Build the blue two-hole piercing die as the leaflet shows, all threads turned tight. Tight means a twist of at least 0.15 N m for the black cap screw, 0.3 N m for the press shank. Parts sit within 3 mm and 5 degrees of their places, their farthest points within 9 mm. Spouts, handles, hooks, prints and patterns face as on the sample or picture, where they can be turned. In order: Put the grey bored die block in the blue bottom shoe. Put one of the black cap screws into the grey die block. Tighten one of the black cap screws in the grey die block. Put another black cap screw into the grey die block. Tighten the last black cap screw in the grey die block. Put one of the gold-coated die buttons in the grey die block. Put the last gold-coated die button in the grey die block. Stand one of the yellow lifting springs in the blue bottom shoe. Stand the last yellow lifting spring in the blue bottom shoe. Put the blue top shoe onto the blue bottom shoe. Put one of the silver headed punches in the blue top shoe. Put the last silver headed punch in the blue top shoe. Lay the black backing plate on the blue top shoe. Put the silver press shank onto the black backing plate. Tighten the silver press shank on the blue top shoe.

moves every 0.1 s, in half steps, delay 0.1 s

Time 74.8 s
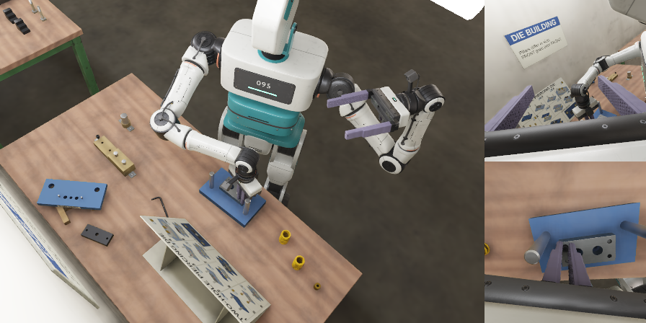C557 R519808402501600500443500582016e452747437 L576698410403515479483522596128e648762423

hold
R500498500
R498484500
R494470499500498500500
R466466496500488500500
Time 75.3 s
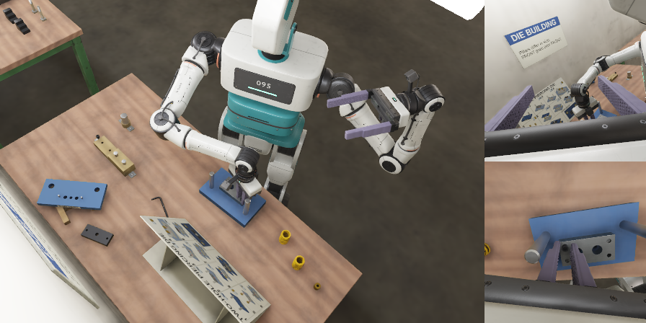C557 R519808402501600500444500583021e452746437 L576698410403515479483522596128e648762423

R434468495500476500500
R412482493500468500500
R402494491500466500514
R398498491500464500500
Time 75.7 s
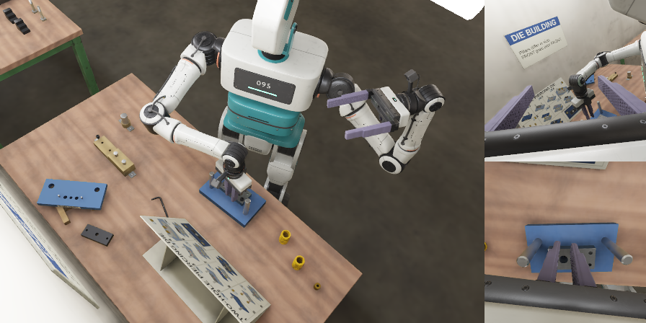C557 R506801401501600500432501573021e443742440 L576698410403515480483522596128e648762423

R398498493500464500500
R399500497500464500500
R398500501500464500500
R399498507500464502500
